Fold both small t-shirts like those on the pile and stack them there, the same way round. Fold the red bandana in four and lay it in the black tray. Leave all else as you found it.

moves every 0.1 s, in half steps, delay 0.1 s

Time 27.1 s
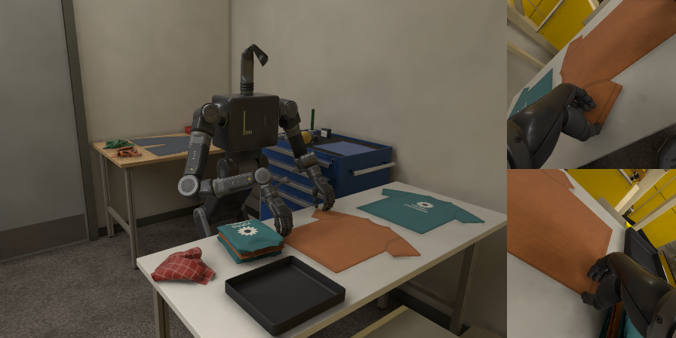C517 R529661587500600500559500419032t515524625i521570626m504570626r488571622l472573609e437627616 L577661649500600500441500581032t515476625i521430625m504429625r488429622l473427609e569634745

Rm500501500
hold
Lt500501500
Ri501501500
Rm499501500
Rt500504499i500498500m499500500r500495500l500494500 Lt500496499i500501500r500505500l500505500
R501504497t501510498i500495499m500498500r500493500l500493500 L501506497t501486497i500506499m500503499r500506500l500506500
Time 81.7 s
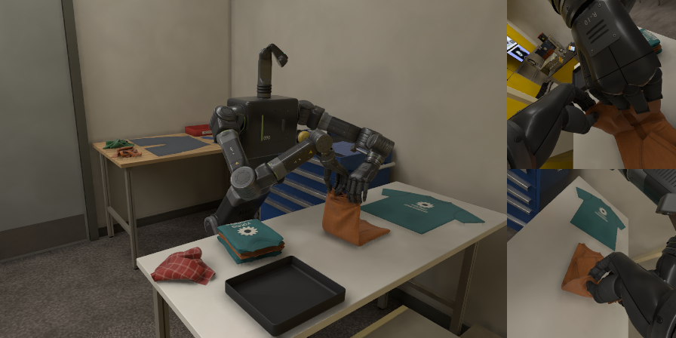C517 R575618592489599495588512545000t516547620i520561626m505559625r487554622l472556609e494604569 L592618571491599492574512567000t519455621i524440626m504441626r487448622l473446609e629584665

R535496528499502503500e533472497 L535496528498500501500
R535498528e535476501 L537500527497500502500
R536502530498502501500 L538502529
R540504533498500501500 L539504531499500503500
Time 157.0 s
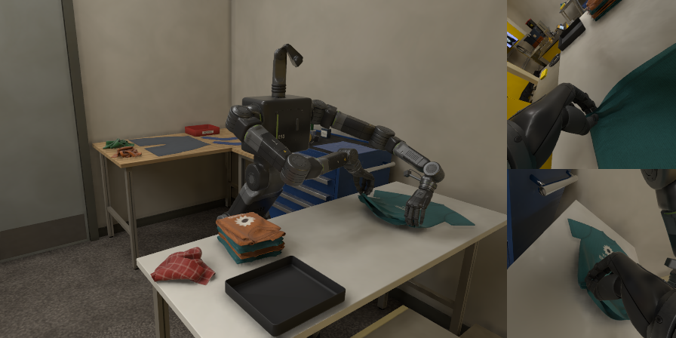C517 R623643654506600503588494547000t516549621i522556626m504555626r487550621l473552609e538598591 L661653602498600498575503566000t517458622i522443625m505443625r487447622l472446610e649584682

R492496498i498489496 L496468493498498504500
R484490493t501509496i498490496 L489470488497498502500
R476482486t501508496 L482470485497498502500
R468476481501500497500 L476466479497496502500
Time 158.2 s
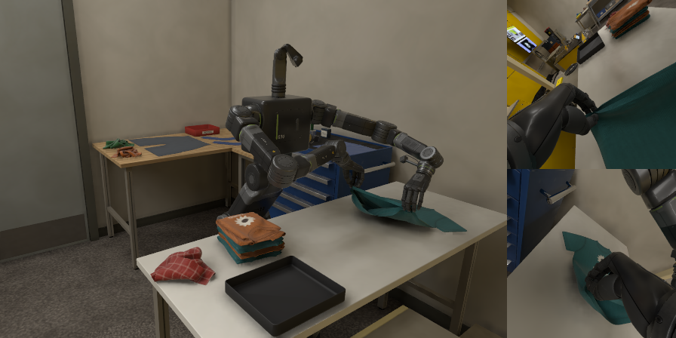C517 R607629642509599505588490547000t516549621i521556626m504555626r488550622l473551609e523594576 L649632589489599490570515570000t517458622i522443625m505443625r487447622l472446610e651577681

R454460469501500497500 L459452468493496504500
R452458468502500496500 L456452468495496503500
R450456469 L456452468496498505500
R452454468501500497500 L452450465496498505500
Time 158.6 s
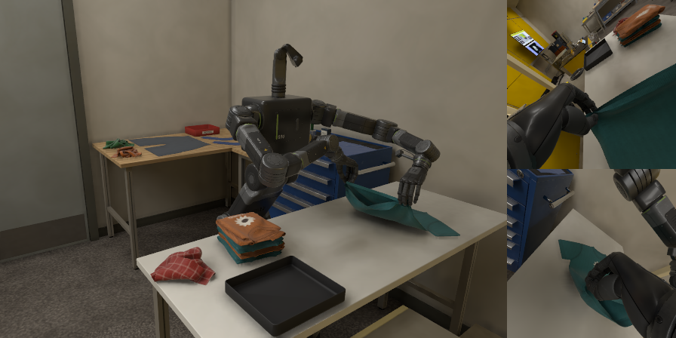C517 R598621636511599506588487546000t516549621i521556626m504555626r488550622l473551609e514591569 L641623582487598486568519571000t517458622i522443625m505443625r487447622l472446610e651575679

R451454466501500497500e450468469 L452450465496498505500
R449452467501500497500 L450450464495498503500
R449452467502500496500 L450450464495496503500
R448450465 L447450464495496503500e495478475
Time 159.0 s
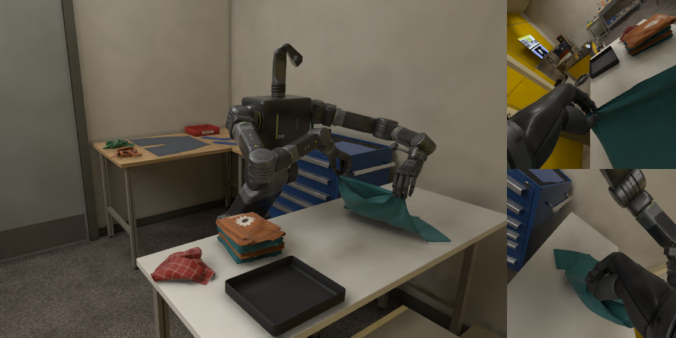C517 R588612629514599507587485546000t516549621i521556626m504555626r488550622l473551609e503585563 L631614574484597483566523572000t517458622i522443625m505443625r487447622l472446610e650572675

R447450464503500498500 L447448464494498506500e494476473
R445450465 L445448465494498506500
R448452465501498497500 L447452464496498505500
R448450465501498497500 L444450463495496503500
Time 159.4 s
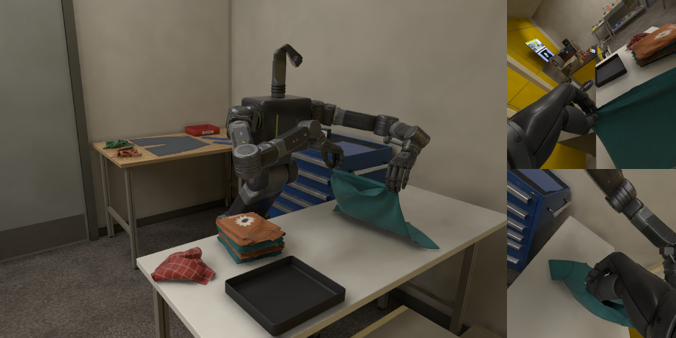C517 R578603621515598508587483546000t516549621i521556626m504555626r488550622l473551609e490580559 L621604567481596479564528572000t517458622i522443625m505443625r487447622l472446610e648568669

R448452465502500496500 L446452462495496503500
R447454464 L445452465493498504500
R447456464502500496500 L445452465494498506500
R447456464 L445454465496498505500
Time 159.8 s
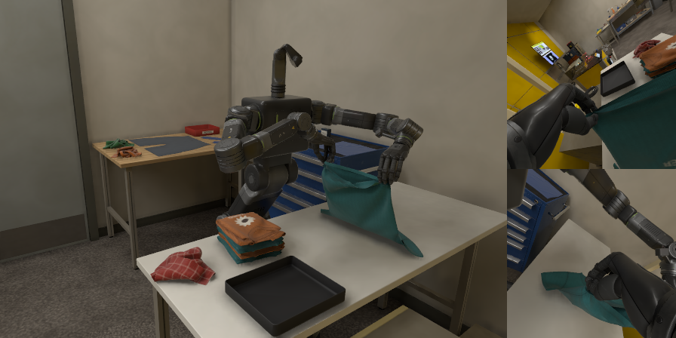C517 R568594614518598509586480546000t516549621i521556626m504555626r488550622l473551609e476575558 L610595559479595475561532572000t517458622i522443625m505443625r487447622l472446610e645565663

R448458465501500497500 L447456464496498505500e478474462
R448458465 L447456464493498504500
R448460465502500499500 L448460465495498503500
R449462467502500499500 L451460466495498503500
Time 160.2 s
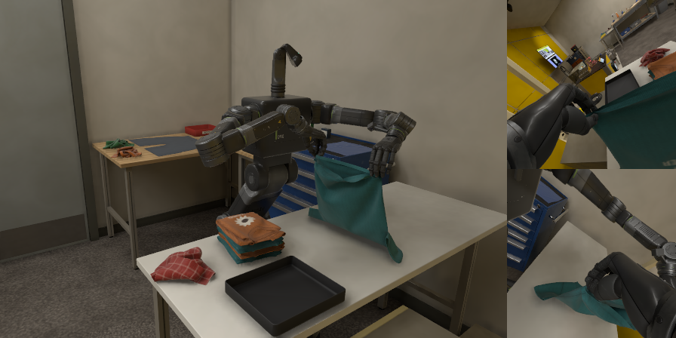C517 R557586607520598510586478546000t516549621i521556626m504555626r488550622l473551609e461570560 L599586551477593472560536572000t517458622i522443625m505443625r487447622l472446610e641560656

R451464466 L451460466495498503500
R452464468502500499500 L451460466495498503500
R453464467 L452464468495498503500
R454466469 L453466470495498503500e470480469
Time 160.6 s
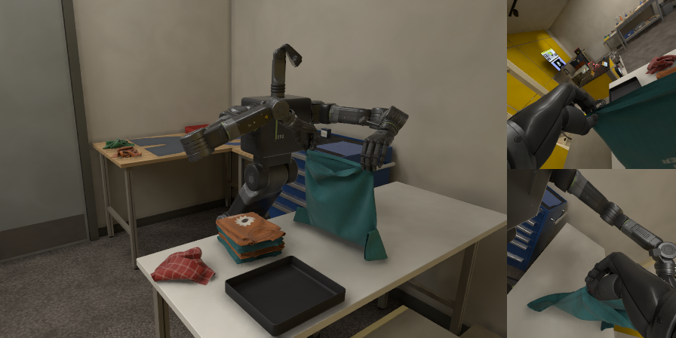C517 R548579599521597511586476545000t516549621i521556626m504555626r488550622l473551609e449567565 L589579544475592469558539571000t517458622i522443625m505443625r487447622l472446610e635557649

R455468470500500500500 L455466470495498503500e470482471
R456470472 L456466472495500503500e468484472
R459470473501500497500 L457468474496500505500e467488471
R460472475 L459470473496498505500e466484469
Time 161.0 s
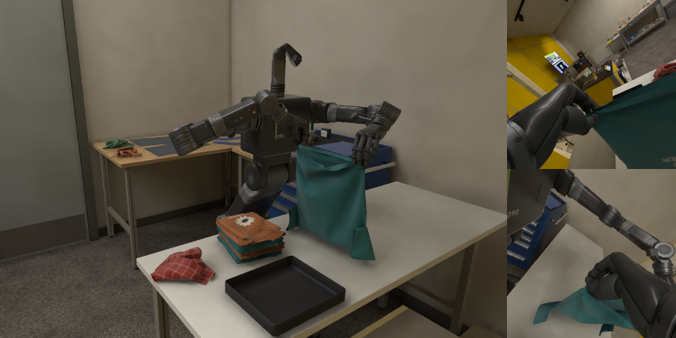C517 R539573593522597511586475545000t516549621i521556626m504555626r488550622l473551609e439564570 L580573537473590466557543570000t517458622i522443625m505443625r487447622l472446610e629554643

R463474475e465488523 L462474474
R464474477 L464472477495498503500
R466476478500500500500 L466474480
R468482481 L468482481497500502500
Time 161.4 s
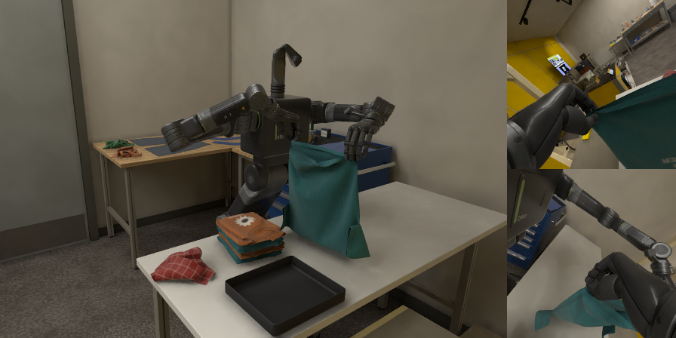C517 R532568588522597512585475545000t516549621i521556626m504555626r488550622l473551609e434562573 L573568532472589464555545570000t517458622i522443625m505443625r487447622l472446610e624551639

R474482483502500499500 L471480482497500502500
R483488491 L482486489
hold
R502496503
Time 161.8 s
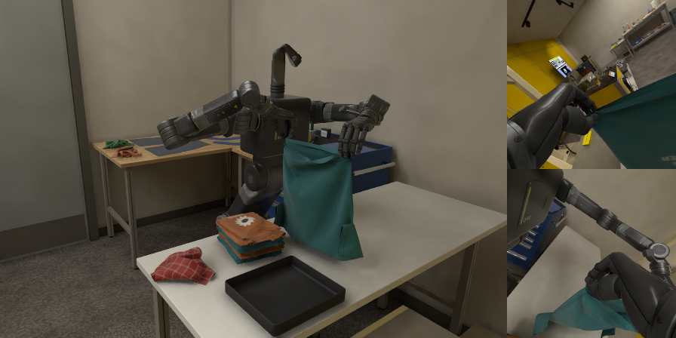C517 R527566585523596513585474545000t516549621i521556626m504555626r488550622l473551609e430561576 L568566529471588463555547570000t517458622i522443625m505443625r487447622l472446610e618550635

hold
hold
hold
hold
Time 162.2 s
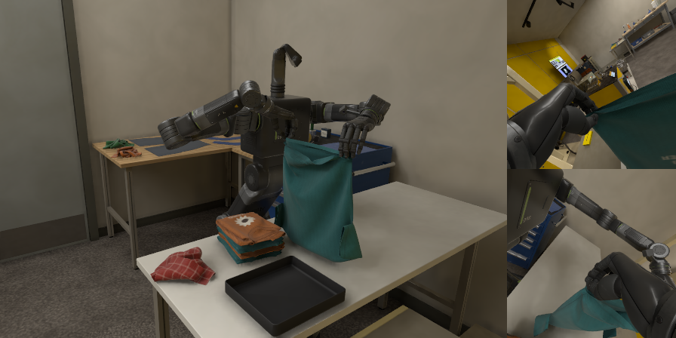C517 R528566585523597513585474545000t516549621i521556626m504555626r488550622l473551609e431561576 L569566529471588463555547570000t517458622i522443625m505443625r487447622l472446610e619550635

R500498504 L499496505
R501498506 L501496506
hold
hold
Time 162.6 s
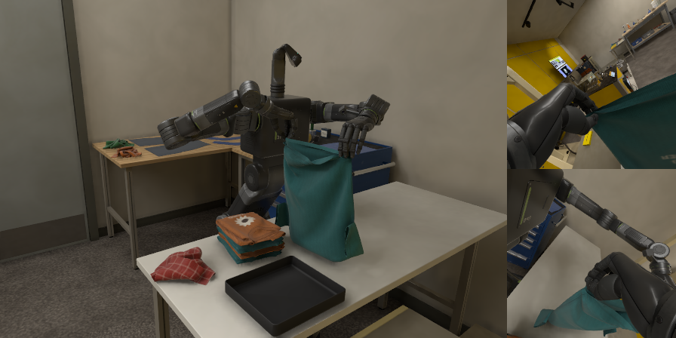C517 R528566585523597513585474545000t516549621i521556626m504555626r488550621l473551609e431561576 L569566529471588463555547569000t517458622i522443625m505443625r487447622l472446610e619550636

hold
hold
hold
hold
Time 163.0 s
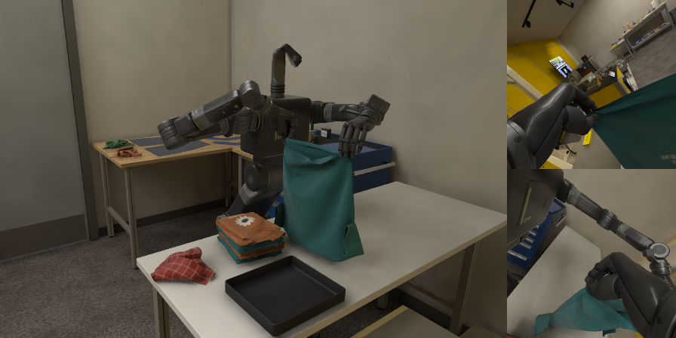C517 R528566585523597513585474545000t516549621i521556626m504555626r488550621l473551609e431561576 L569566529471588463555547569000t517458622i522443625m505443625r487447622l472446610e619550636

hold
hold
hold
hold
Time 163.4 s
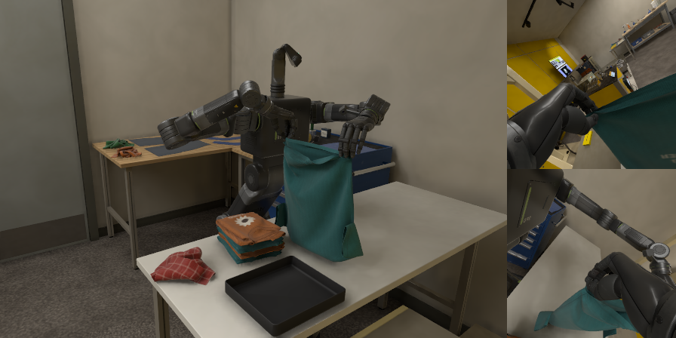C517 R528566585523597513585474545000t516549621i521556626m504555626r488550621l473551609e431561576 L569566529471588463555547569000t517458622i522443625m505443625r487447622l472446610e619550636

hold
hold
hold
hold
hold
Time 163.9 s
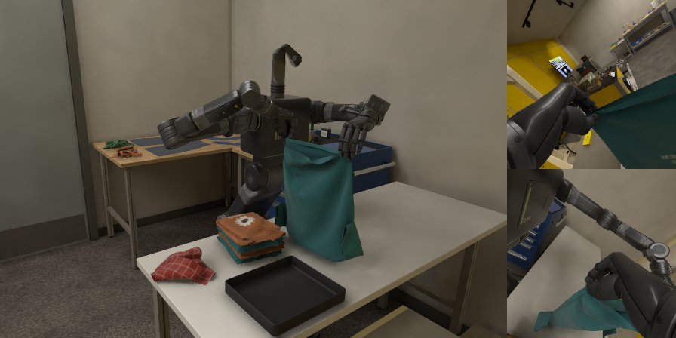C517 R528566585523597513585474545000t516549621i521556626m504555626r488550621l473551609e431561576 L569566529471588463555547569000t517458622i522443625m505443625r487447622l472446610e619550636

hold
hold
hold
hold
hold
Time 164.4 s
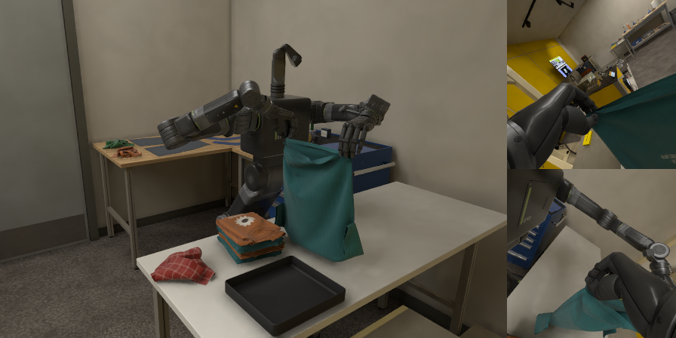C517 R528566585523597513585474545000t516549621i521556626m504555626r488550622l473551609e431561576 L569566529471588463555547569000t517458622i522443625m505443625r487447622l472446610e619550636

hold
hold
hold
hold
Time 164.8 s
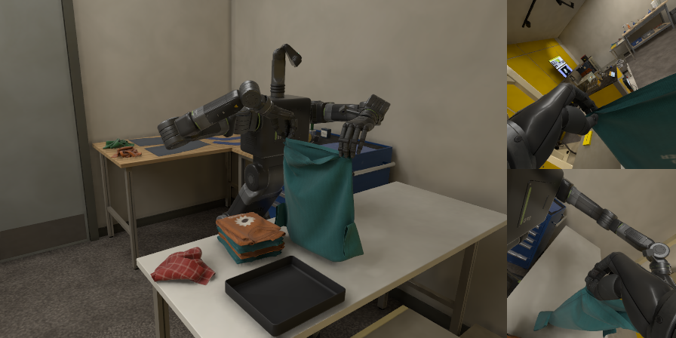C517 R528566585523597513585474545000t516549621i521556626m504555626r488550621l473551609e431561576 L569566529471588463555547569000t517458622i522443625m505443625r487447622l472446610e619550636

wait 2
R498490501 L497490502
R496482500 L495480499
R492472498 L492472498
R491470496 L491468496500502500500e478476490
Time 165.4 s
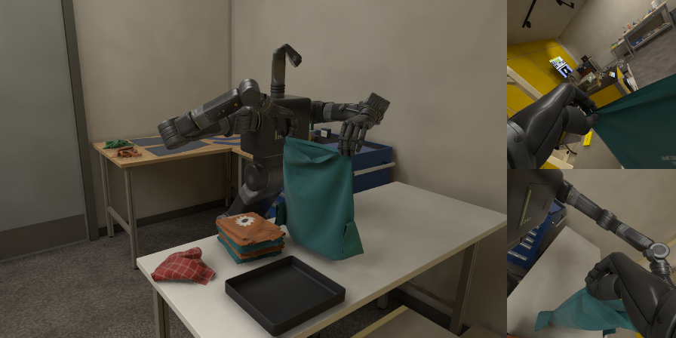C517 R527563584523597513585474545000t516549621i521556626m504555626r488550622l473551609e431561576 L568563528471588463555547569000t517458622i522443625m505443625r487447622l472446610e617549635

R491466496e504494495 L489466497e478468494
R491468496 L491466496
R492474498 L492474498
R495474499 L495472499
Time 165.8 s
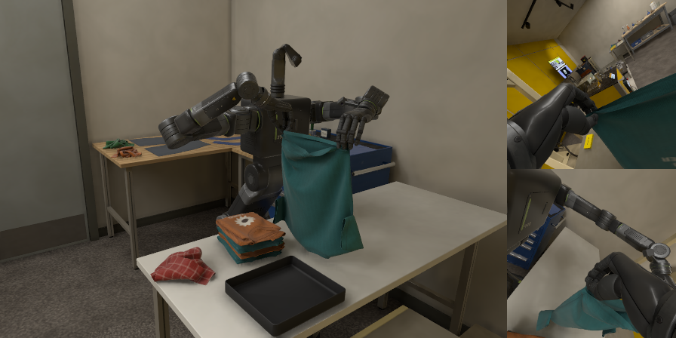C517 R525557583523596513585474545000t516549621i521556626m504555626r488550621l473551609e432560575 L566557527471588463555547569000t517458622i522443625m505443625r487447622l472446610e613544633

R503482505 L503482505500502500500
R511488512 L511490512
R519498517498500501500 L521498516
R523508519 L523508519
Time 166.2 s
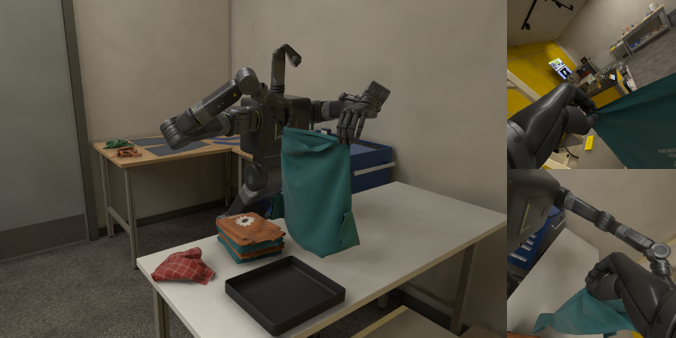C517 R526555584523597512585474545000t516549621i521556626m504555626r488550621l473551609e435560573 L567555528471588464556547569000t517458622i522443625m505443625r487447622l472446610e614543634

R526518522 L526518522
R527526524498500501500 L527528524
R530530524 L528530525
R531532526499500503500 L531532526
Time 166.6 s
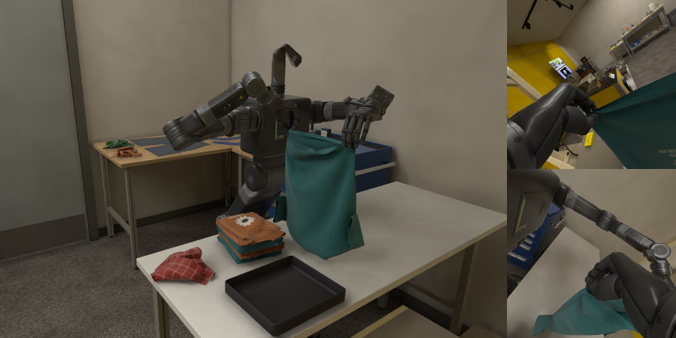C517 R531560588522597511586475546000t516549621i521556626m504555626r488550621l473551609e437561571 L572560532471588464556547569000t517458622i522443625m505443625r487447622l472446610e621547638

R534532527499500503500 L534532527
R534530527498500504500 L534530527
R535530528496500505500 L533528529
R536530530496500505500 L535530528502500499500
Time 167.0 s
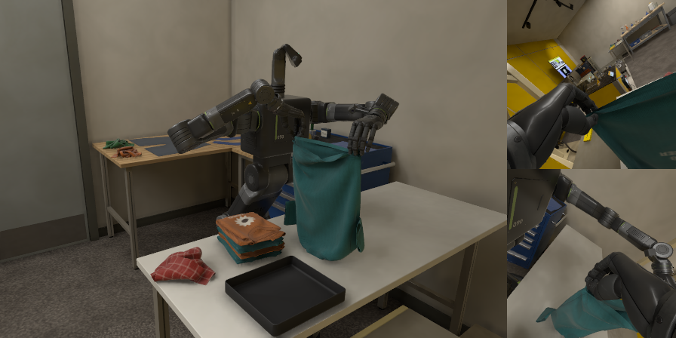C517 R538567592519598510586478546000t516549621i521556626m504555626r488550621l473551609e443563568 L579567537471588464556547569000t517458622i522443625m505443625r487447622l472446610e629551643

R537532532496500505500 L536532530
R538532529498500504500 L538532529
R539534531498500504500 L539534531
R539534531497500506500 L539534531
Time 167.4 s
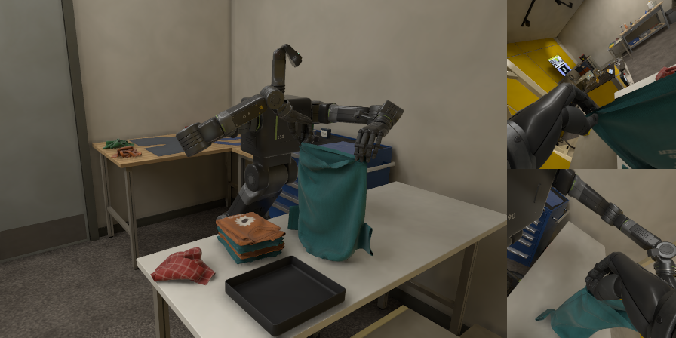C517 R545574598516598509587482546000t516549621i521556626m504555626r488550621l473551609e451565563 L586574542471589464556546569000t517458622i522443625m505443625r487447622l472446610e635556649

R540536533497500506500 L539536531502500499500e526518529
R540538533496500505500 L539536531
R539538531496500505500 L539538531
R539538531497500506500 L537540532502500499500
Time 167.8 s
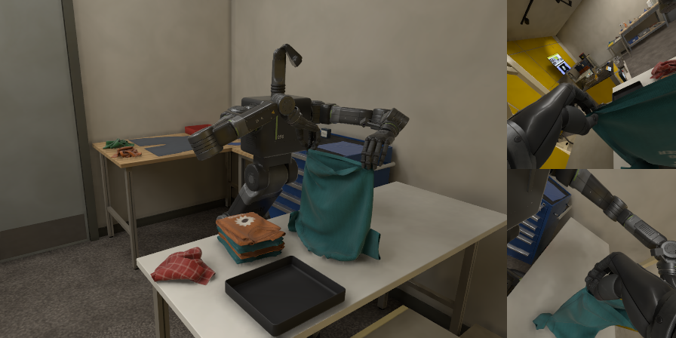C517 R553582604512599506587487547000t516549621i521556626m504555626r488550621l473551609e462567560 L594582548472589465556545570000t517458622i522443625m505443625r487447622l472446610e640561655

R539540531497500506500e555506487 L539540531
R539540531496500505500 L538540529
R539542531496500505500 L538542529502500499500
R539542531496500505500 L536540530
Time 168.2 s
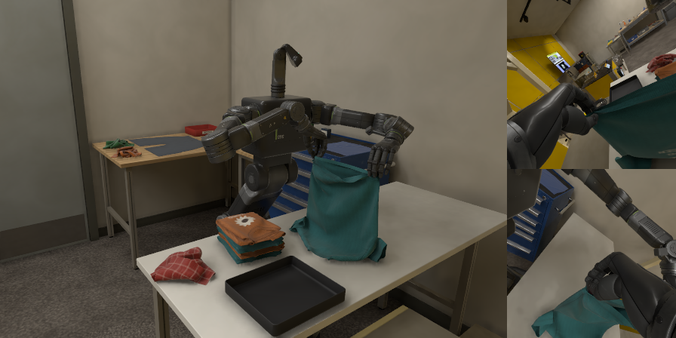C517 R561591609507600504588492547000t516549621i521556626m504555626r488550621l473551609e473569558 L602590553472590466556544570000t517458622i522443625m505443625r487447622l472446610e644567661

R538542529497500506500 L538542529501500497500e514520529
R538540529497500506500 L538540529
R538540529496500505500 L535542528502502499500
R536542530496502505500 L535542528
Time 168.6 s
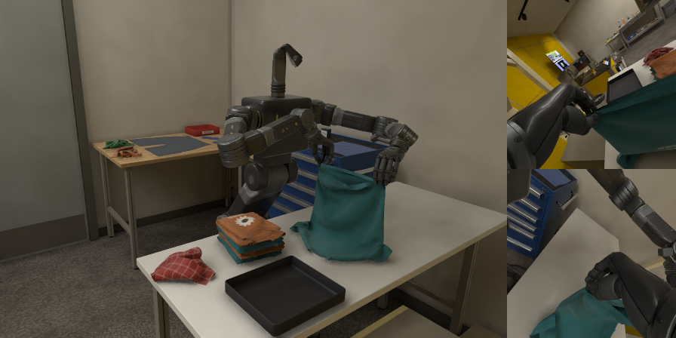C517 R569599615503600502588497547000t516549621i521556626m504555626r488550621l473551609e485572557 L609599559473590466557543570000t517458622i522443625m505443625r487447622l472446610e647571667

R535542528496502505500 L534540527502500499500
R534542527498500504500 L534540527
R533540525498500504500 L531540526502500499500
R531538526498500504500 L531540526502500499500
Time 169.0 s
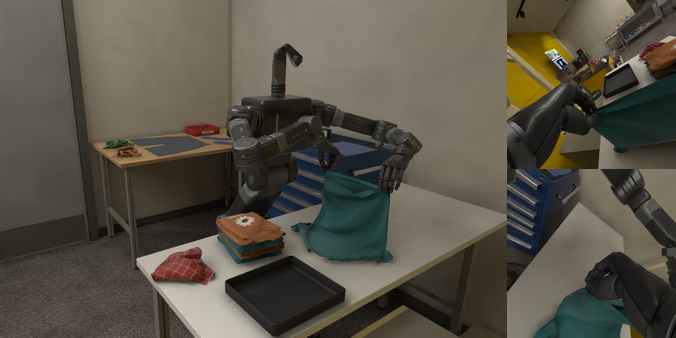C517 R576608620499600500588501547000t516549621i521556626m504555626r488550621l473551609e496576559 L616608564473591467557542570000t517458622i522443625m505443625r487447622l472446610e648576672

R531538526498500504500 L530538524e506510519
R530538524498500504500 L530538524501500497500e505512520
R527536524498500504500 L529536523
R526534522498500504500 L526534522502500499500
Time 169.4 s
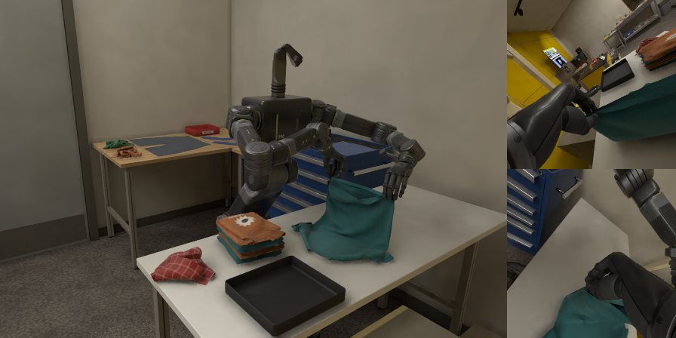C517 R582616624496600498588504547000t516549621i521556626m504555626r488550621l473551609e505580562 L623616569474591468558541571000t517458622i522443625m505443625r487447622l472446610e649580676

R526536522498500504500 L526534522
R525534520498500504500 L525532520502500499500
R523532519 L524532518
R523528519498500501500 L520530519502500499500
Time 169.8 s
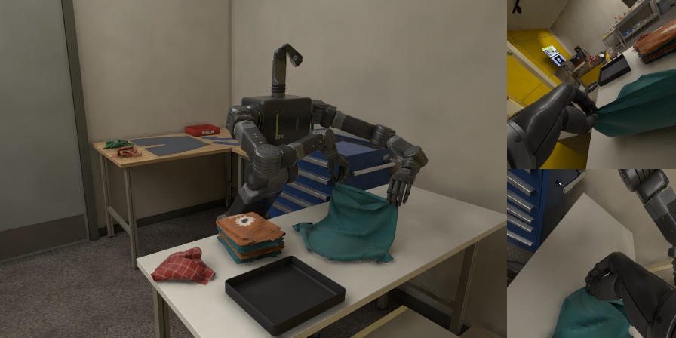C517 R587623628493600497588508547000t516549621i521556626m504555626r488550621l473551609e512583565 L628623572475591469558540571000t517458622i522443625m505443625r487447622l472446610e649583679

R520528519498500501500 L519528517
R519526517499500503500 L518524515501500497500
R517524513499500503500 L517524513
R514520513498500501500 L514520513
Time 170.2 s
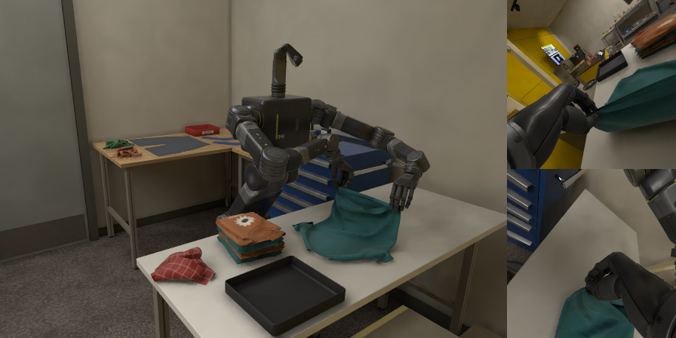C517 R592629632491600496588510547000t516549621i521556626m504555626r488550621l473551609e518586569 L632629576475592469558539571000t517458622i522443625m505443625r487447622l472446610e648586681

R507512508498500501500 L508512509
hold
R497498499
R497498499
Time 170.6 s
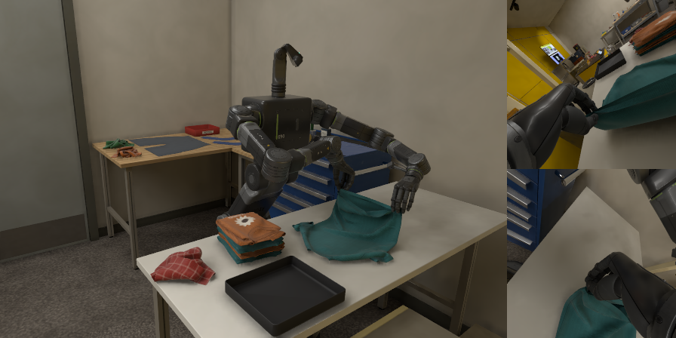C517 R593631633491599495588511547000t516549621i521556626m504555626r488550621l473551609e519587570 L634631577475592469558539571000t517458622i522443625m505443625r487447622l472446610e648587682

hold
hold
L497498499
R497498499 L496496498
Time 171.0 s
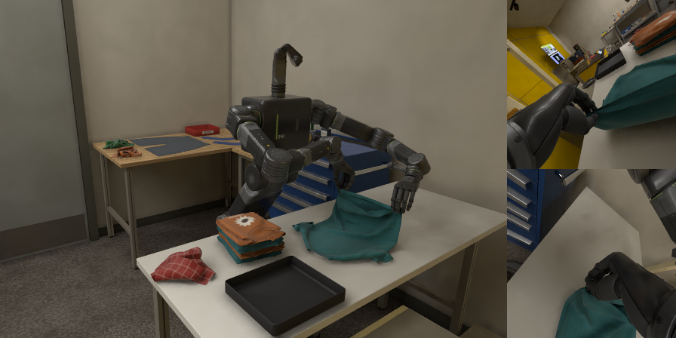C517 R593631633491599495588510547000t516549621i521556626m504555626r488550621l473551609e519587570 L634631577475592469558539571000t517458622i522443625m505443625r487447622l472446610e648587682

hold
hold
R496498500 L497498499
hold
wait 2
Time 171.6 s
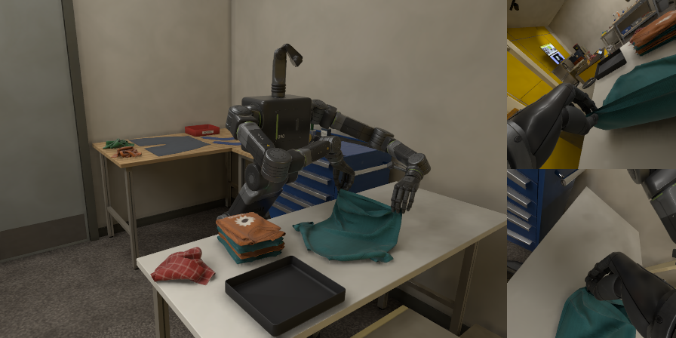C517 R593631632491599495588510547000t516549621i521556626m504555626r488550621l473551609e519587570 L634631576475592469558539571000t517458622i522443625m505443625r487447622l472446610e648587681

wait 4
R506504506 L503504505502500499500
R513510511498500501500 L509512508
R520518514 L515518510
R523520517499500503500 L518520511e500502500
R526524517499500503500 L519522512502502499500e499502498
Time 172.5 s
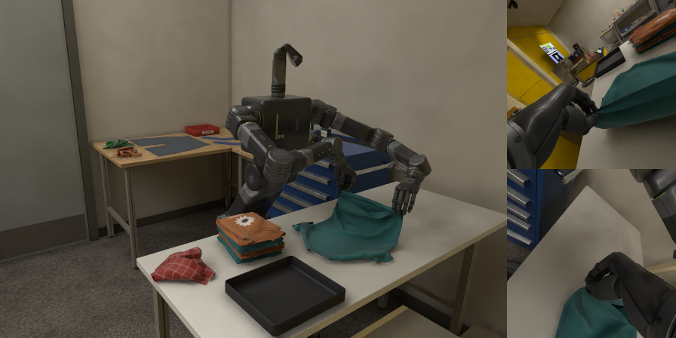C517 R596634634490599495588512547000t516549621i521556626m504555626r488550621l473551609e523589573 L636633578476592470558539572000t517458622i522443625m505443625r487447622l472446610e648588682

R527524519498500504500 L521524513
R530526520 L519526512
R531528522498500504500 L521528513501500497500
R531530522 L522530515502500496500
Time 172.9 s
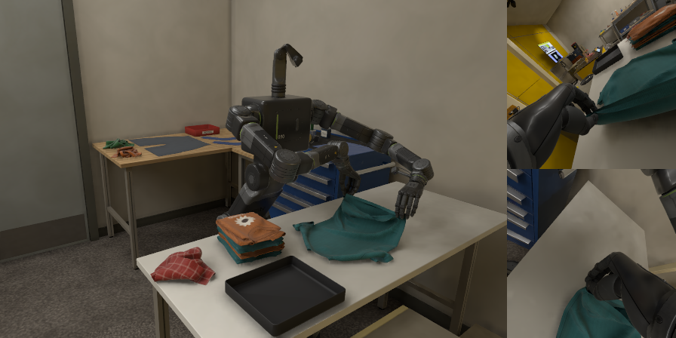C517 R602639638487599493587514547000t516549621i521556626m504555626r488550621l473551609e530591578 L641639580476593471559538572000t517458622i522443625m505443625r487447622l472446610e647590682

R533530521498500504500e534504531 L524530514
R533532521e534504531 L524532514502502499500
R532530519497500502500e533506534 L524532514502502499500
R532532519498500501500 L522532515503502498500
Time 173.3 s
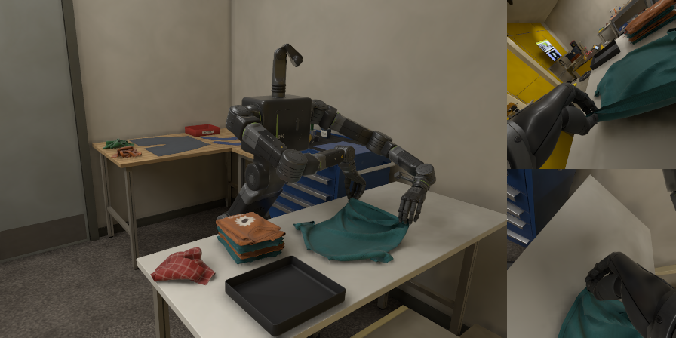C517 R608645642485598492587517546000t516549621i521556626m504555626r488549621l473551609e535591583 L645645583477593472560536572000t517458622i522443625m505443625r487447622l472446610e646591681

R532530519499500503500 L521528513
R529530518499500503500 L520528511501502497500
R526528517498500501500 L519528510501502497500
R523528517498500501500e517520538 L517526509502502496500
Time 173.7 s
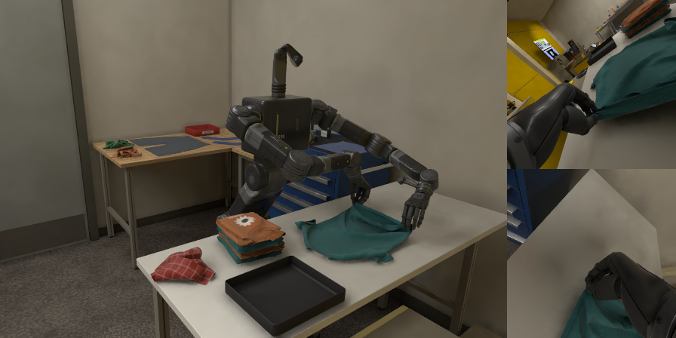C517 R616652646482598491586520546000t516549621i521556626m504555626r488549621l473551609e541594592 L651652585478594473561535571000t517458622i522443625m505443625r487447622l472446610e644594677

R520526514e511530540 L515526510505502497500
R516522512e508526534 L509522508504504495500
R512520509 L508518507
R508512507 L503508505
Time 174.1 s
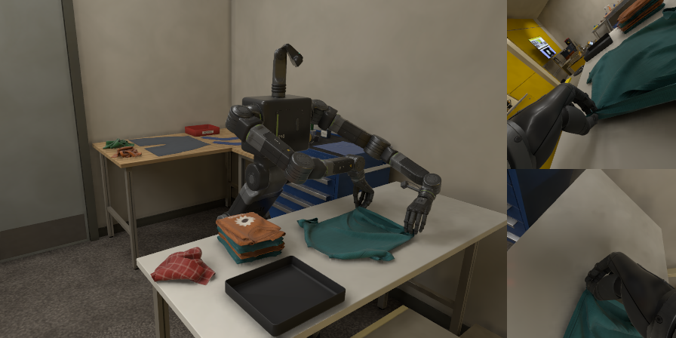C517 R620658648481598491586521546000t516549621i521556626m504555626r488549621l473551609e543599598 L654658587479595476563532571000t517458622i522443625m505443625r487447622l472446610e642594673

L499500503502500499500
hold
L497496499
hold
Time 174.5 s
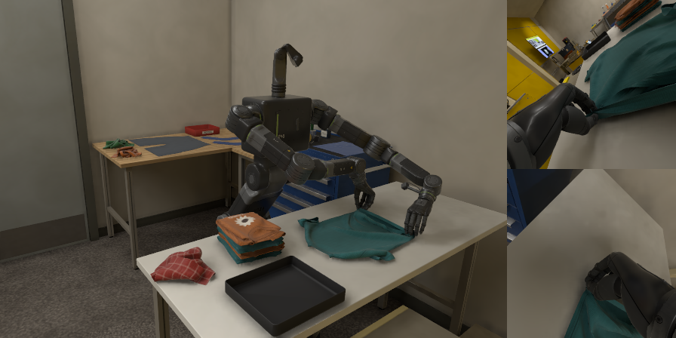C517 R621659649482598490586521546000t516549621i521556626m504555626r488549621l473551609e544599599 L655659588479595477564531571000t517458622i522443625m505443625r487447622l472446610e641594673

hold
R498498501501500495500t501506498i500491497m500495498l500501500 L497498499504500495500t500491497
R499498503504500491500t500499500i500495498m500498499r499504500l499504500 L497498499508500491500i499508497m500504499
R499500503506500487500t499489502i500501499m500503499r500508500l500507500 L497496499512500489500t500495498i499506498m500502499r500499500l500498500
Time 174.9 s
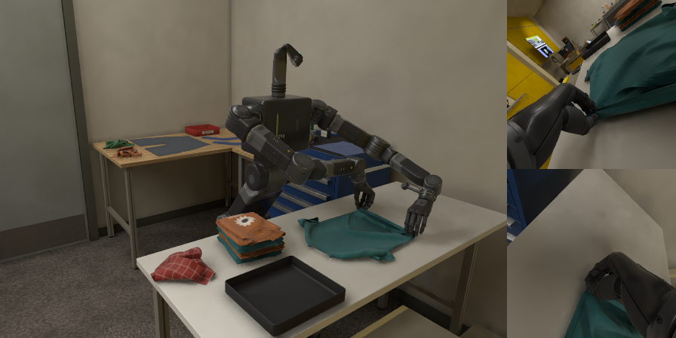C517 R621659649484598491587519546000t516548622i521556626m504555626r488550621l473552609e542600598 L655659587481596479564528571000t516458622i522443625m505443625r487447622l472446610e642594673

R501500502506500487500t499489503i500501500m500502500r500507500 L499496503512500489500t499503501i499500500m500499500r500494500l500494500
R501500502506500487500t499483503i500506500m500508500r500509500l500509500 L499498503512500489500t499509502i500496500m500495500r501492499l501493500
R502498503506500487500t500493501i500503500m500504500r500504500l500505500 L500498504512500489500m499496500r500493500l500494500
R502498503506500487500t500492500i500507500m500507500r500507500l500507500 L500498504513500490500t499510501i500493500m499494500r500492500l500493500
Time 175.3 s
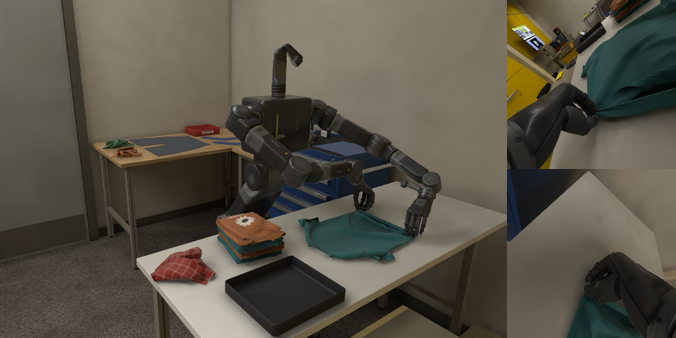C517 R622659649492600496588509547011t515534625i521559625m504560625r488560621l473561609e539603596 L655659588489598487566517573009t515464624i521441625m504440625r488441621l473439610e643591673

R502498503506500487500t500499500i500502500m500501500r500502500l500503500 L500498504513500490500t500504500i500497500m500498500r500497500l500496500
R501498502508500486500t500494500i500506500m500506500r500506500l500507500 L499496503512500489500t500506500i500494500m500495500r500494500l500493500
R501498502507500489500m500504500 L499496503510500490500i500496500
R504500502507500492500r500504500 L502496503508500491500
